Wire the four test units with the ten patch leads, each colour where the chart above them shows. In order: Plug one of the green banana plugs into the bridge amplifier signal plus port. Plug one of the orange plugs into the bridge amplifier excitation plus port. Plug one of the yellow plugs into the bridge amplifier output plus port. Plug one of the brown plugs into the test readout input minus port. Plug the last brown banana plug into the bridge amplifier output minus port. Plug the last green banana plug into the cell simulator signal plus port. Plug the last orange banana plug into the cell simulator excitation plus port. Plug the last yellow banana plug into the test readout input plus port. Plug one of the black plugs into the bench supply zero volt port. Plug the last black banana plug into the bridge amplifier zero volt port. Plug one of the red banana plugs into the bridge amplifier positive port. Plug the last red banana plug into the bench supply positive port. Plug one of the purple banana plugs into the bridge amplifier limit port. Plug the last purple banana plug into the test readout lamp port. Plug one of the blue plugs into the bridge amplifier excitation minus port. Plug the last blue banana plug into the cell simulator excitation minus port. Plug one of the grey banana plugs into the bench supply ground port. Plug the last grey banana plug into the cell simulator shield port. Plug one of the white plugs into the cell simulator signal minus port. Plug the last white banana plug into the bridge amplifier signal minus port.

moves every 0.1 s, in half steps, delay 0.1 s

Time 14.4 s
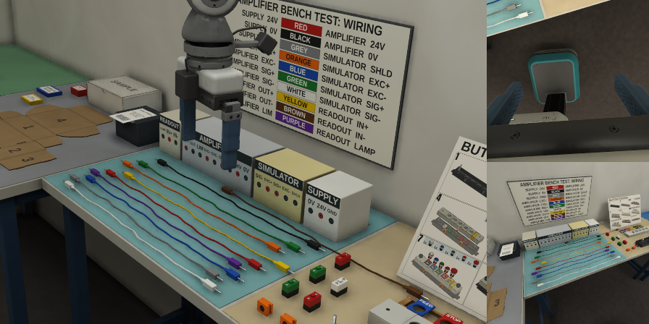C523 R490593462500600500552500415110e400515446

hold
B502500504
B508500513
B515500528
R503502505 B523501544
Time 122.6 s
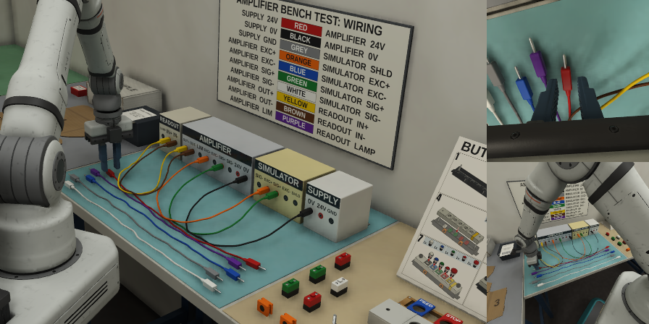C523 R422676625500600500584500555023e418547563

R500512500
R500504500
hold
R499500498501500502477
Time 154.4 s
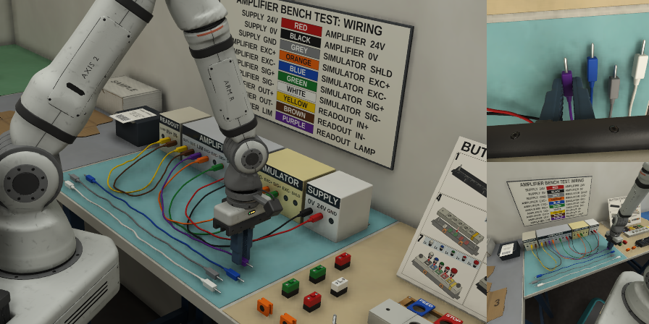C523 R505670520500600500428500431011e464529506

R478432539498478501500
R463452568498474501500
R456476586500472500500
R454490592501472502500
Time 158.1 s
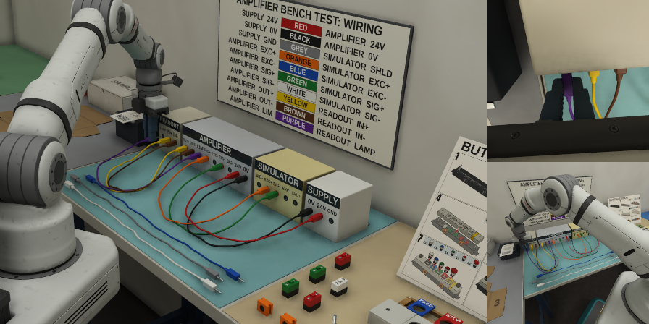C523 R443667660500600500566500425011e428569577

R510500508
R512500512
R515500513
R517498514
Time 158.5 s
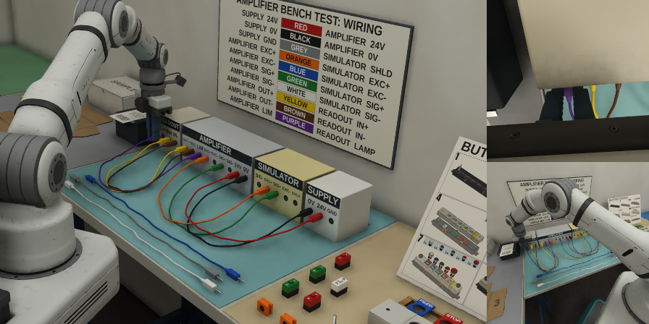C523 R445667662500600500566500425011e430572578

R521500517
R524500520
R524500518
R517500514
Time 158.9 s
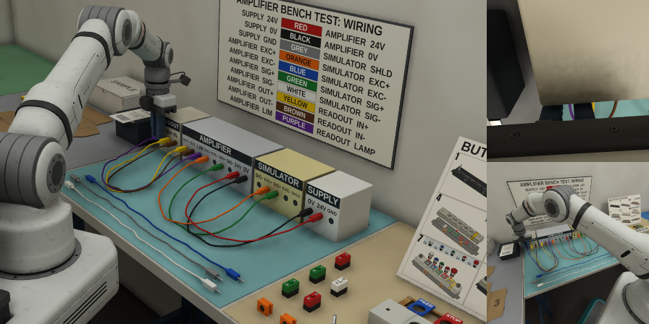C523 R447667664499600498566500425011e431576580

R510500507
R502500499
R499500498
hold
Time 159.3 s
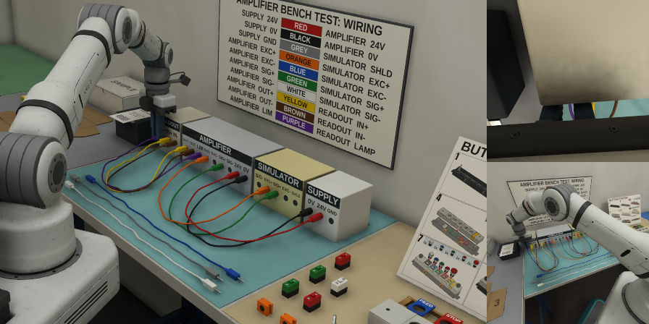C523 R447668664500600500566500425011e431574579

hold
R499498498500500500510
R499498498500500500509
hold
hold
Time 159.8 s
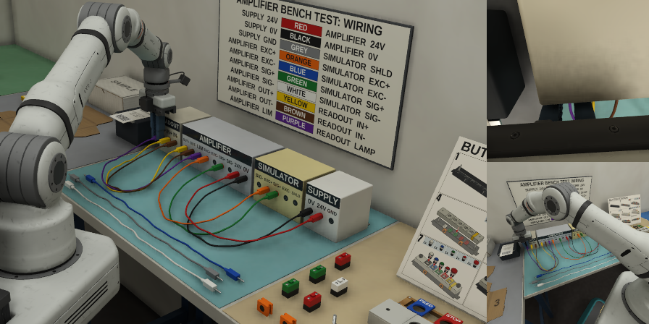C523 R447668664500600500566500425016e430573579

hold
hold
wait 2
R496486495
R491470489
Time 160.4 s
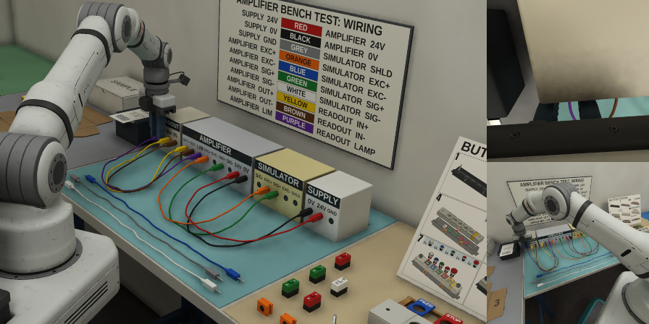C523 R447666664500600500566500425020e430572579

R484464479500490500500
R478470471500478500504
R473480466500470500500
R472488462500466500500
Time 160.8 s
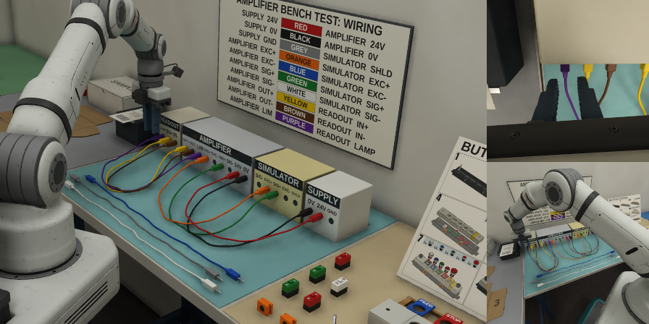C523 R442660658500600500576500435024e428563574

R471494461498464501500
R472496458498462501500
R472498458500462500500
R473498460500464500500
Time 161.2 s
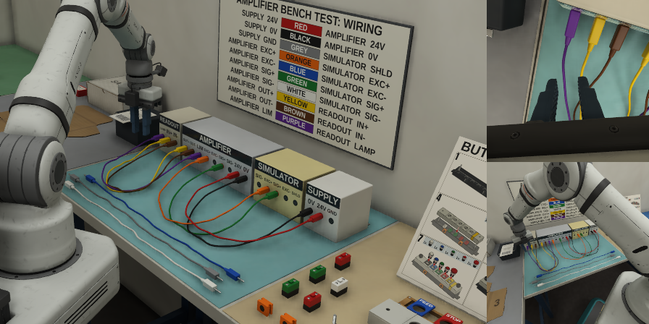C523 R436659649500600500591500459024e424554569

R473500460500464500500
R473500460500464500500
R470498459498462501500
R470498459498462501500
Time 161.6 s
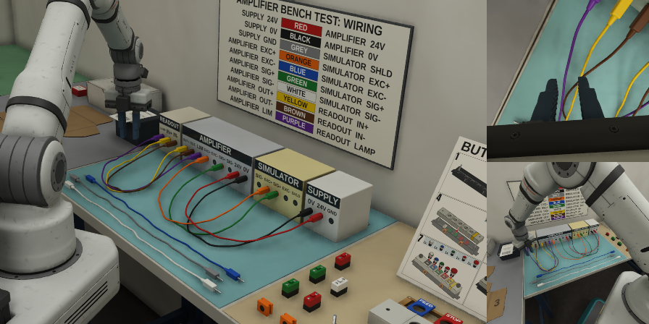C523 R429659641500600500599500486024e421548564

R473502460500464500500
R473500460500464500500
R471500461500464500500
R471504461500464500500
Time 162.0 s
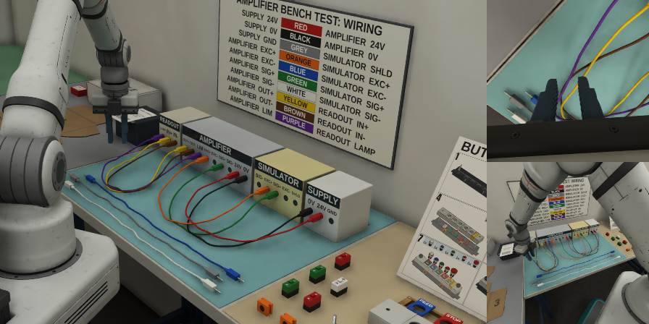C523 R423659632500600500599500513024e418542559

R473506460500462500500
R473508460498462501500
R474510462498464501500
R474514462500464500500
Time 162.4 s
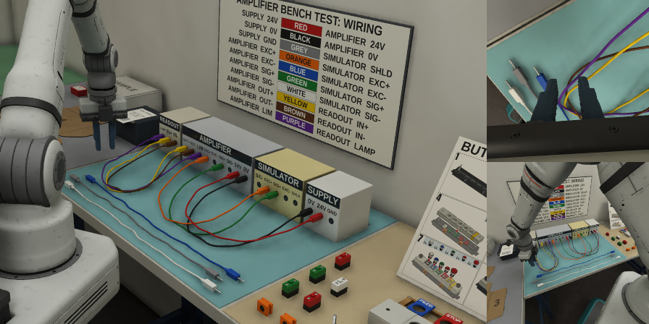C523 R417661623500600500591500541024e415539555

R474518463500462500500
R475520465500464500500
R481522473500474500500
R486520480500484500500
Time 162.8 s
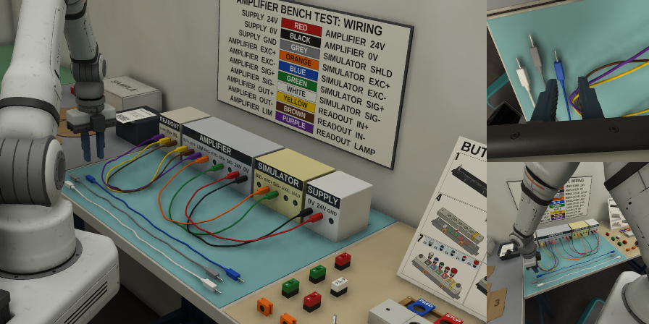C523 R412665617500600500579500561024e413537554

R492512488500492500500
hold
hold
hold
R500512500
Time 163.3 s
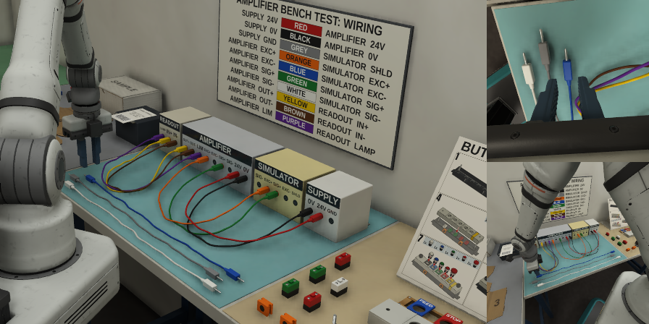C523 R411667615500600500576500565024e412537554

R500526500500498500500
R500536500
R500538500
R500534500
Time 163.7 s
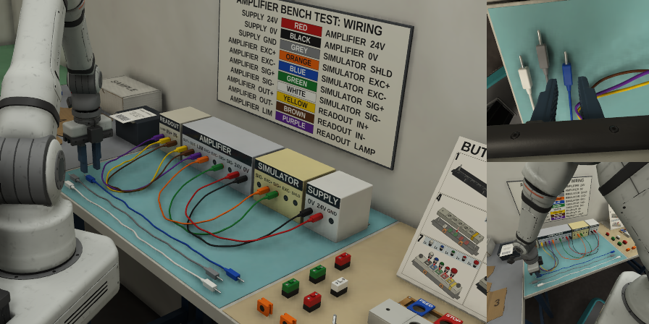C523 R411673615500600500575500566024e412541558

R500526500
R500514500
hold
hold
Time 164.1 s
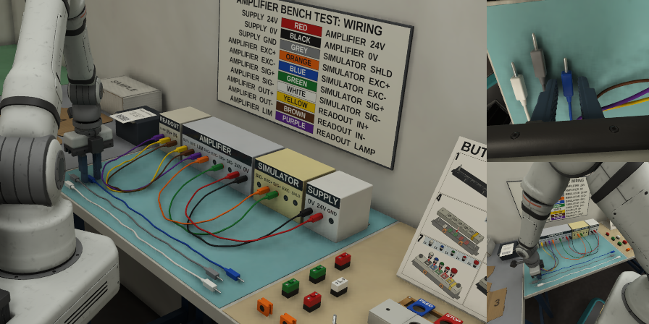C523 R411678615500600500575500566024e412543560

R500498500500500500476
hold
hold
hold
hold
